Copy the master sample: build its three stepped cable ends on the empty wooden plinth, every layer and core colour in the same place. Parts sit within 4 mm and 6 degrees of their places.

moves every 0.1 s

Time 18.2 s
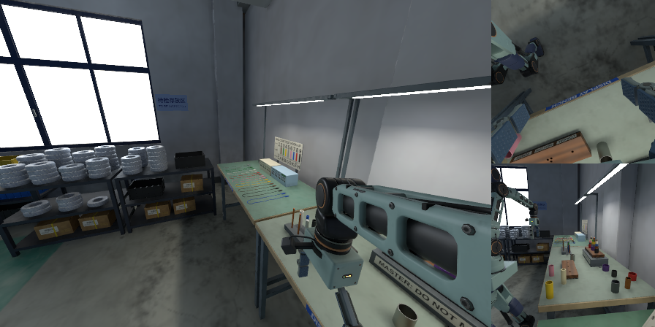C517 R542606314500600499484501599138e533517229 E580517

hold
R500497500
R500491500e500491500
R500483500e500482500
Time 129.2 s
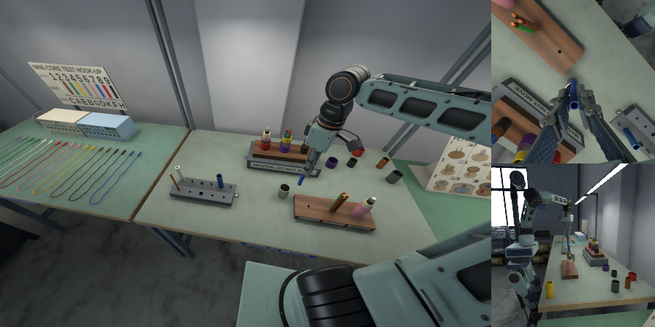C548 R557606340498600500434499425014e608537270 E510548

R554494486e517513464
R554494487e514513465
R554493487e511513467
R553493487500499499500e509513470
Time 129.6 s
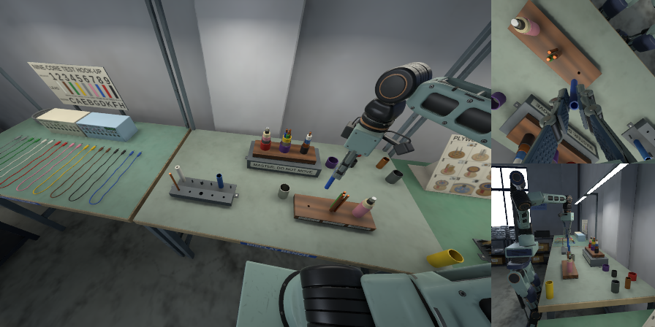C548 R580603333498600501434499425014e614543254 E510548

R552494487e508512473
R544496489e505509480
R532497492e503507487
R518498496e501503494
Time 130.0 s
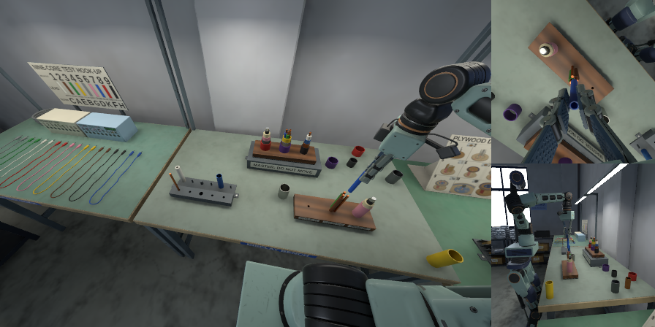C548 R597602329498600501434499424014e617548244 E510548

Re500500499
hold
hold
R500508501
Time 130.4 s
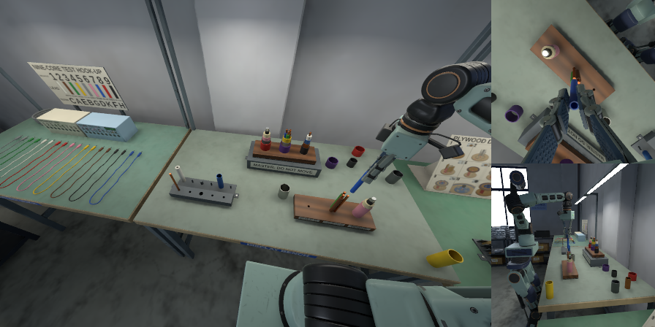C548 R598602329499600501434500424014e617548244 E510548

R499516501
R499515500
R500510500
R500507500
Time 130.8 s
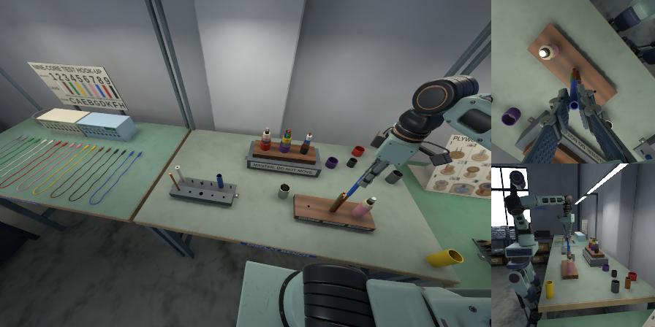C548 R597608329499600501434500424014e618550244 E510548

R500507500
R500508500
R500508500
hold
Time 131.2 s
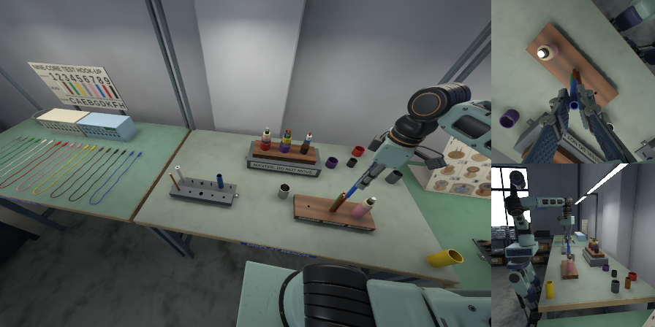C548 R597611329499600501434500425014e618551244 E510548

R500501500
hold
hold
R500512500
R500525500e505512500
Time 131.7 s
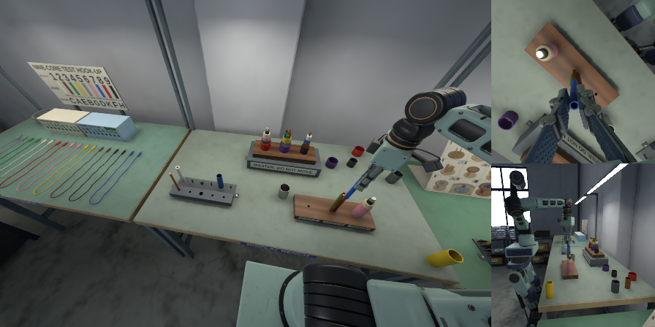C548 R597615329499600501434499424014e619552244 E510548

R500531500e507516500
R500531500e506514500
R500532499e505513500
R499532499e505514500
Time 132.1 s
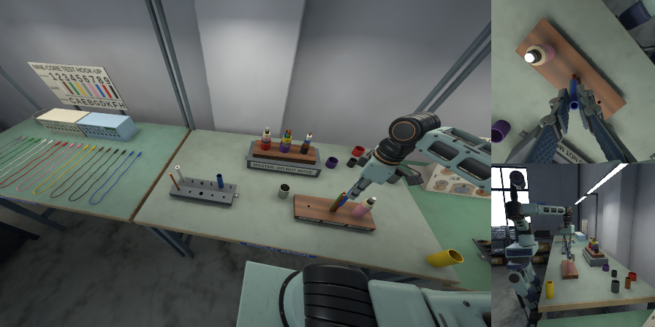C548 R597629328498600500434499425014e622558244 E510548

R500530500e505514500
R500528500e505513501
R500522500
R500515500501500500514
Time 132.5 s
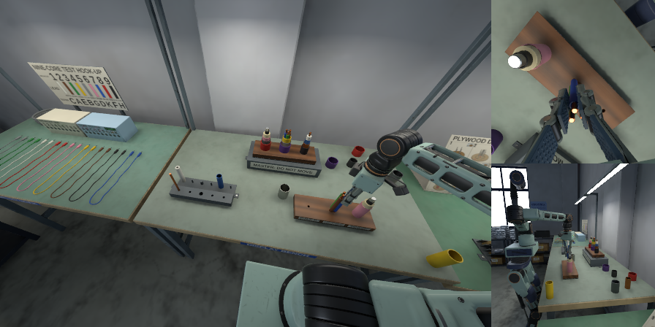C548 R597640329498600501434500425014e623564245 E510548

R500508500
hold
hold
R500499500
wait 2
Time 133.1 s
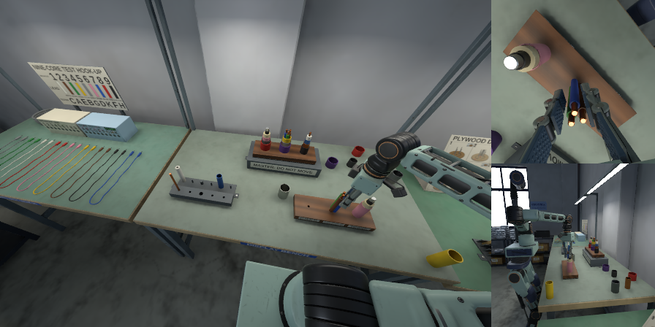C548 R597641329499600501434500425028e624564244 E510548

hold
R500486500
R500472501500500500539e496489498
R502463499e495487497
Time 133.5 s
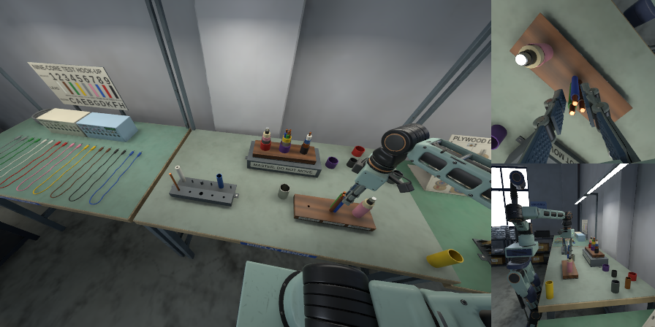C548 R597633329499600502434500424031e623561244 E510548

R508463496e494486492
R523473487500502500500e495492481
R538486477499505500500e496500471
R547496472499506501500e497507468
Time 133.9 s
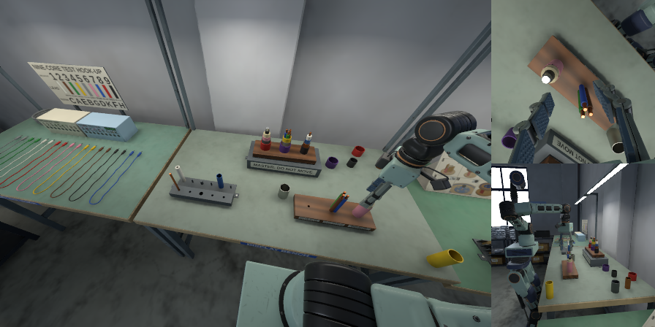C548 R607623323499600502432500427067e621558236 E510548

R548501472499506500500e497510469
R547504473500505500500
R547507473500505500500
R547510473499506499500e496508480
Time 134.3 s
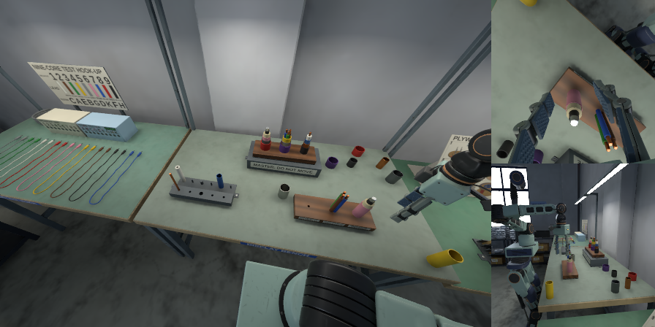C548 R630625309498600502425499433067e619562223 E510548

R547512473499506499500e497510483
R547512473499506499500e498511485
R546512473499505499500e499511489
R546513473499505499500e499510491
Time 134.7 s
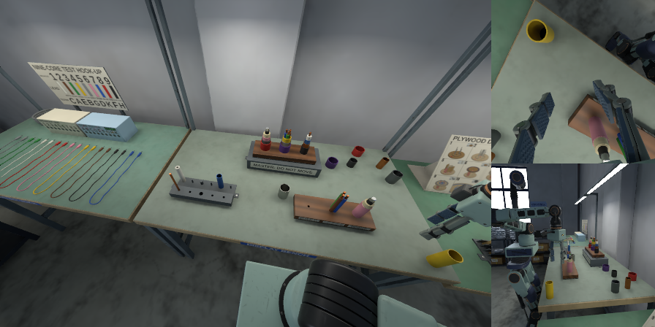C548 R648630299498600501421499439067e618568217 E510548

R546513474500506499500e499509493
R546512474500506499500e501509497
R544511474499505499500e502508500
R538510479499504499500e501507500
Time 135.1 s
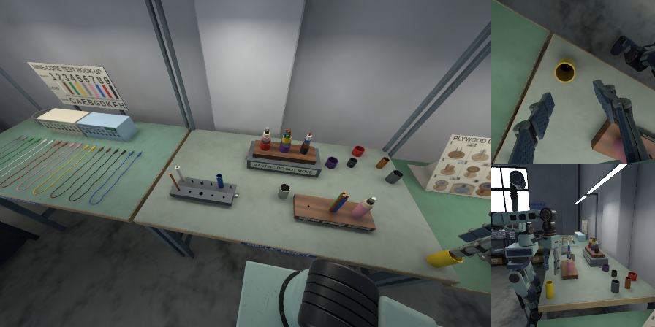C548 R669636285497600501415498447067e618572215 E510548

R528508485e502506502
R515504492500501498500
hold
hold
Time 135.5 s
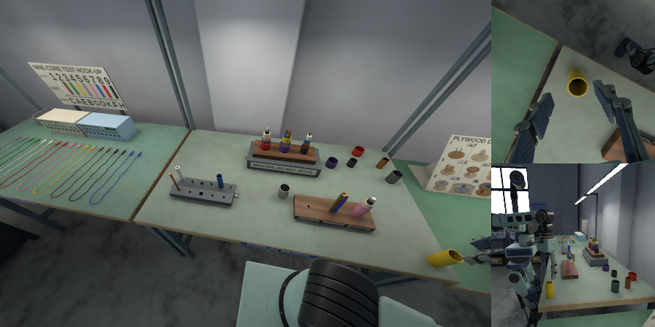C548 R675638282498600501415499448067e619574216 E510548

hold
R496510501
R492520501
R494525501
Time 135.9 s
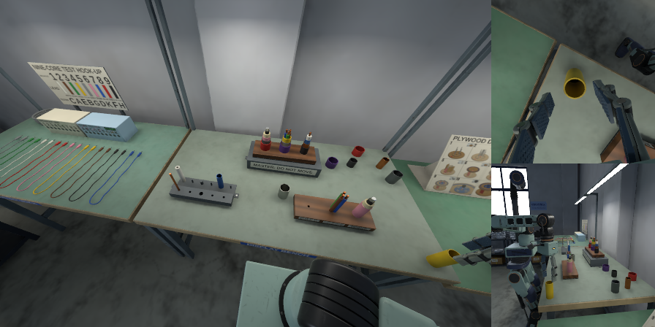C548 R673644283499600501415500448067e618575214 E510548

R497526500e501514497
R499523501e501514498
R500519500e501511499
R500514500e501507500
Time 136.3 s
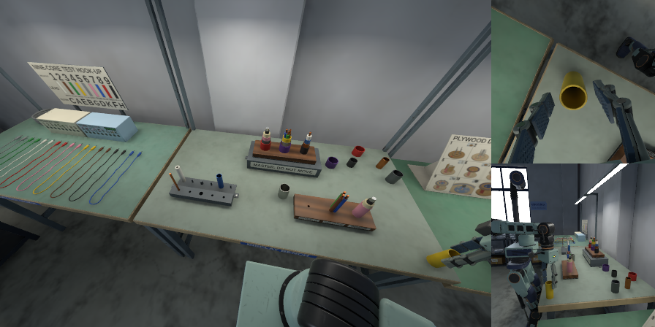C548 R672653283499600501415499448067e619580214 E510548

R500511500e500505499
R500506500e501502501
Re500500500
hold
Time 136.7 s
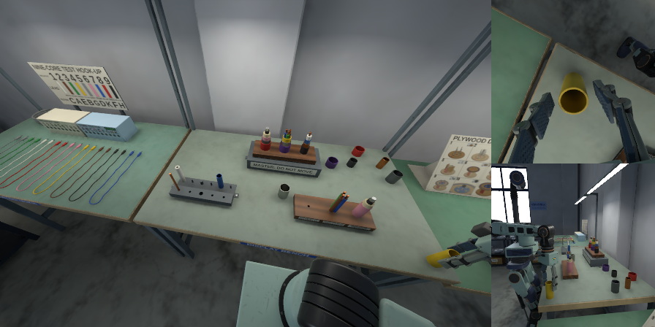C548 R672655283499600501415499448067e619581214 E510548

hold
R500500500500500500464
hold
hold
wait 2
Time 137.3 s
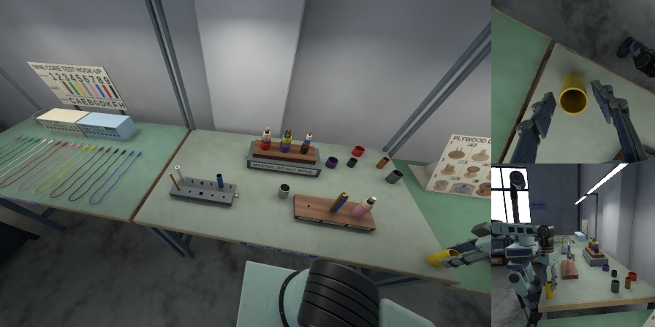C548 R672655283499600501415499448056e619581214 E510548

hold
hold
hold
R499498500
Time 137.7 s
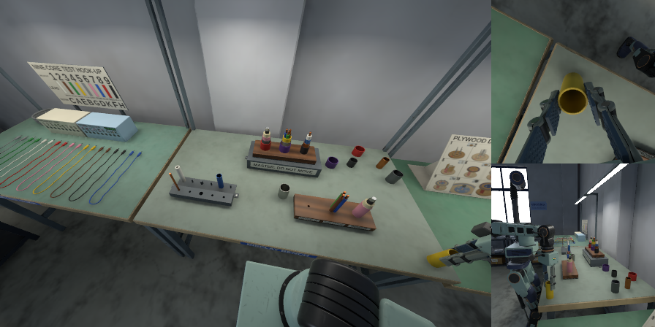C548 R672655283499600501415499448039e619581214 E510548

R496487503
R491474507e499488501
R479468513e499485502
R469467519e497483500
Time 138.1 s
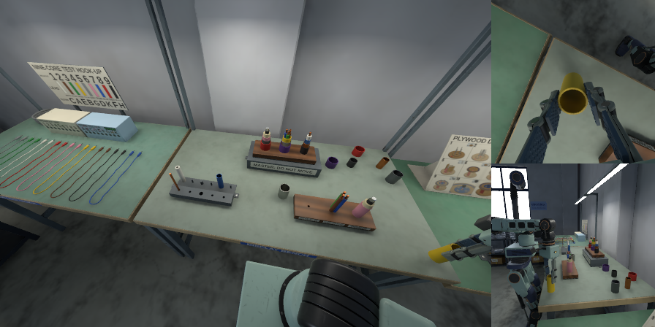C548 R668646286499600501415500448039e618577213 E510548

R463467522e497480502
R462468523e498480506
R462468524e498480507
R461468524e499481510
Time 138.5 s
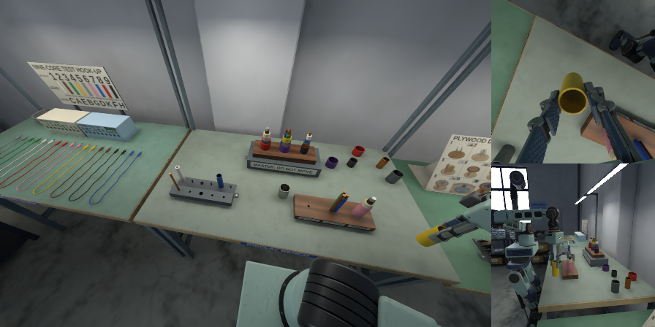C548 R652631296500600501415500448039e617568215 E510548

R461468523e499480512
R462469523e499480514
R462469524e499480516
R461470524e498480517
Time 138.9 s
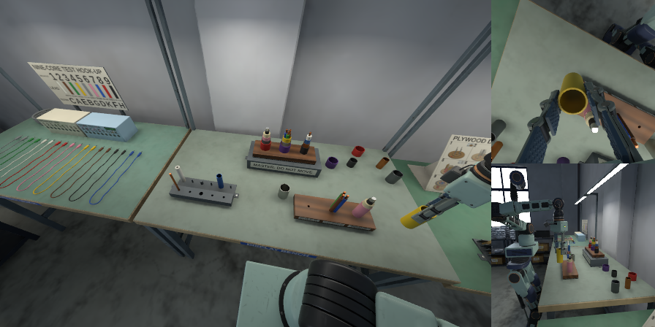C548 R635618306500600501415500448039e617559221 E510548

R459475525e498481519
R457481526e499483522
R456489527e500486524
R454495528e500487526
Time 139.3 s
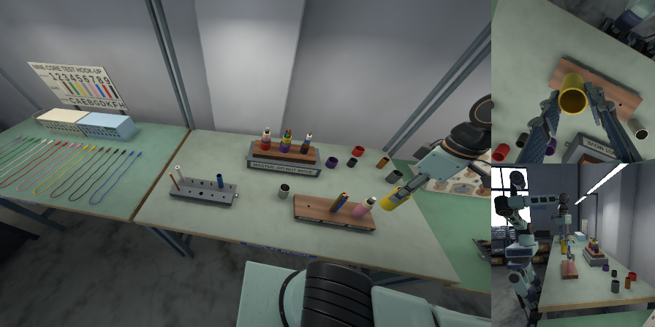C548 R617609318499600500415500448039e616550231 E510548

R454498528e500488528
R456498527501500500500e499489529
R462499523e498491526
R472499517e498493520
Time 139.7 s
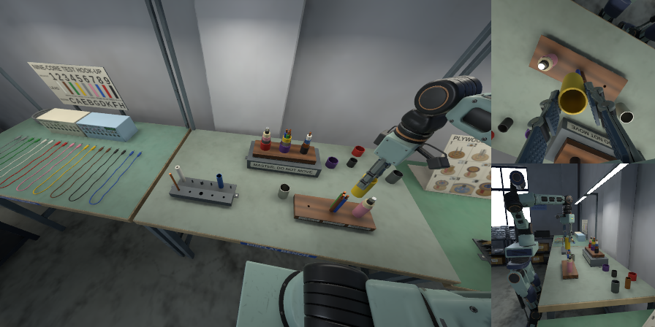C548 R598608329500600500415500448039e615545244 E510548

R486499508
R496499502
hold
hold
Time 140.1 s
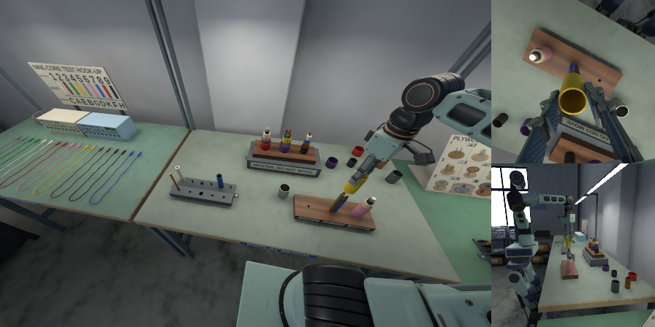C548 R594608331499600501415500448039e615544246 E510548

R500511500
R500522499
R501523499
R501518499
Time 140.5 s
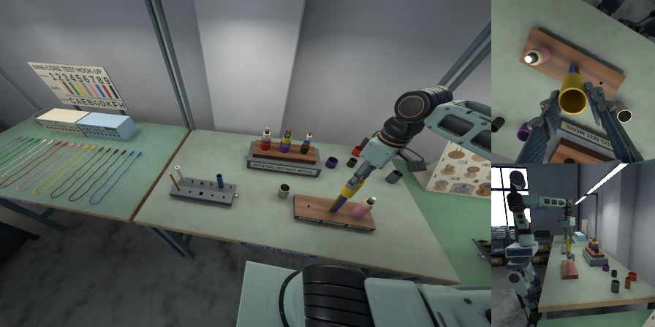C548 R594615331499600500415500448039e616546246 E510548

R500513500e504508501
R500509500
R500508500
R500507500
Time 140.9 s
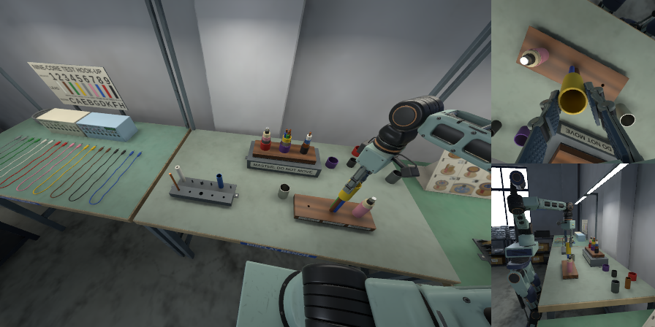C548 R594620331499600501415500448039e618549246 E510548

R500507501
R500507500
hold
hold
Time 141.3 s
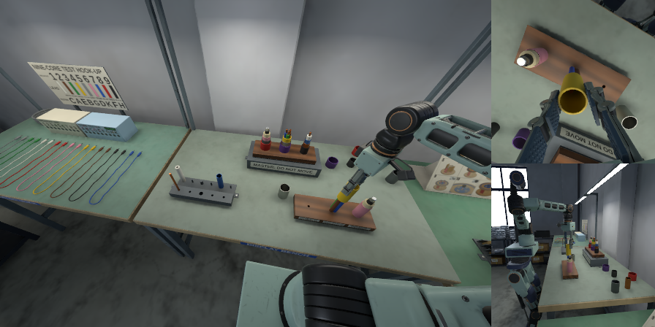C548 R594622331499600501415500448039e618549246 E510548

hold
R500511500
R500521500
R500526501e506513504
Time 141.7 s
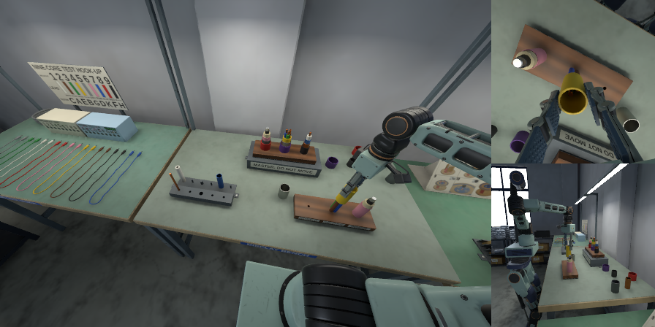C548 R594627331499600501415500448039e619551247 E510548

R500527500
R500528500
R500526500500500500500
R500525500e505513504
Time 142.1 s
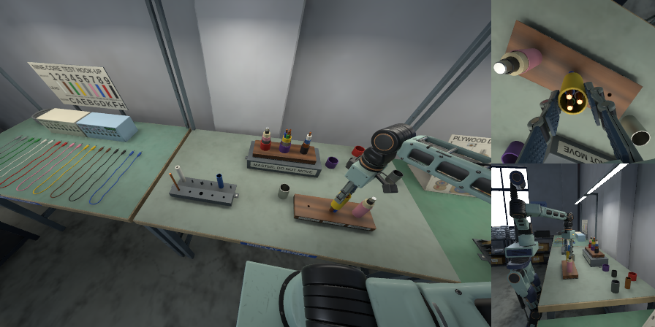C548 R594639331499600500415499448039e621556249 E510548

R500522500
R500517500
R500511500500500500515
R500505500
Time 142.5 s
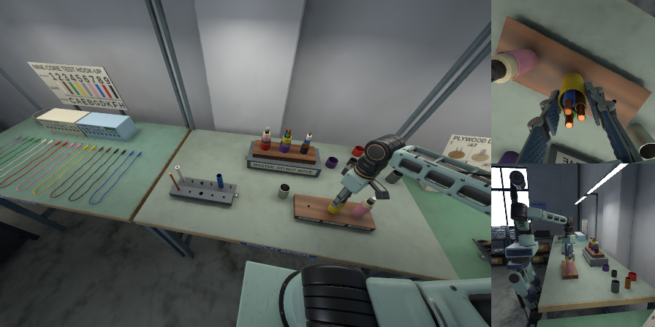C548 R594647331499600500415499448040e622560250 E510548

hold
hold
R500500500
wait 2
R500487500
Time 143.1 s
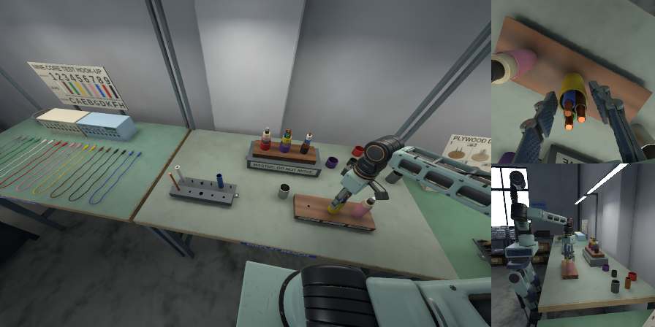C548 R594647331499600500415499448054e622560250 E510548

R500472500e496489496
R500464500e495487495
R498462501500500500519e493484498
R490461505e492482504
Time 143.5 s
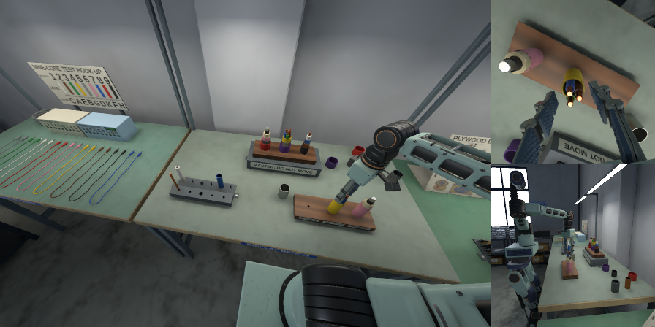C548 R594633332499600501415500448055e620554248 E510548

R480465509
R467480515
R457498520e493490537
R453511522e494497544
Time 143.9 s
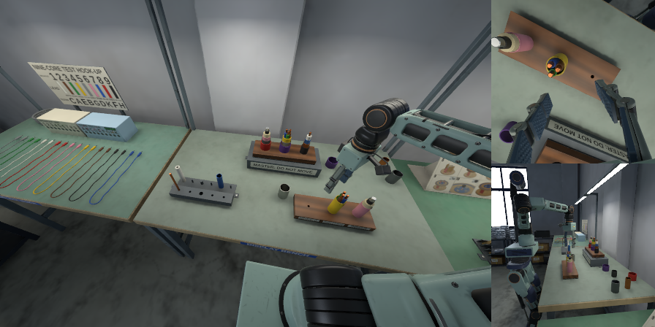C548 R581624338499600500415500448073e617547258 E510548

R454519522e493501545
R455523520500500501500
R455525520
R457525520e487506544
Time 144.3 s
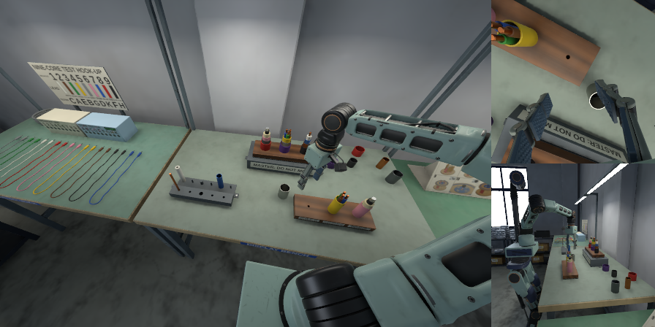C548 R561633347499600499414499448073e612547278 E510548

R459523519e486509542
R466520516e487509535
R474514511e489507525
R486507506
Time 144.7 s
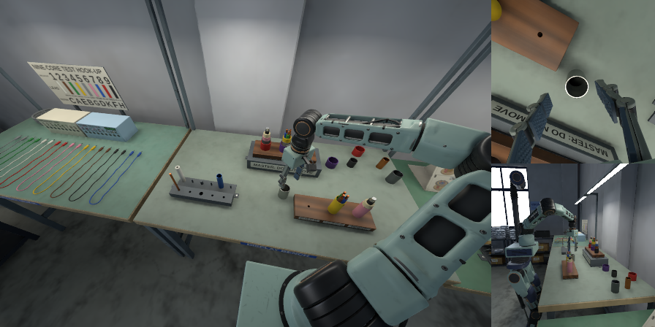C548 R546642354499600499414499448073e606550294 E510548

R496502502
R500500500
hold
R500502500
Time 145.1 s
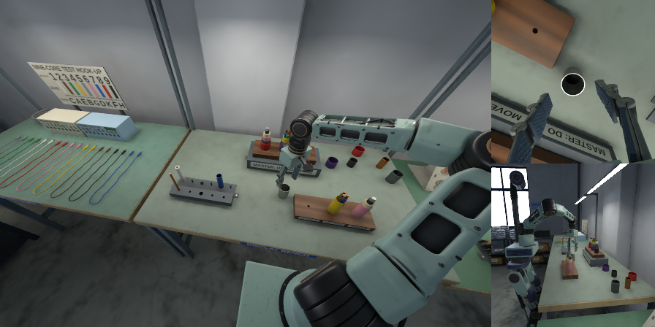C548 R545642354499600499414499448073e606551295 E510548

R500511500
R500520499
R501526499
R500526500e503514507
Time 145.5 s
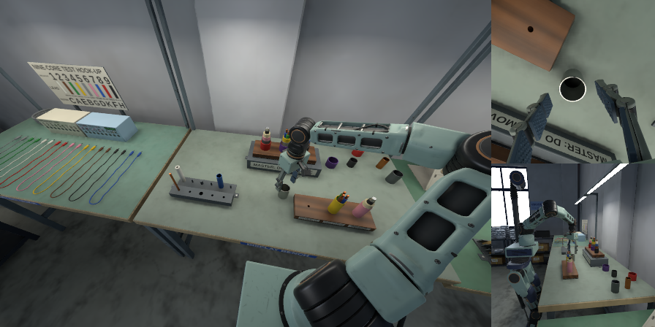C548 R545650354499600499414499448073e606553297 E510548

R500522500
R500518500
R500514500
R500510500
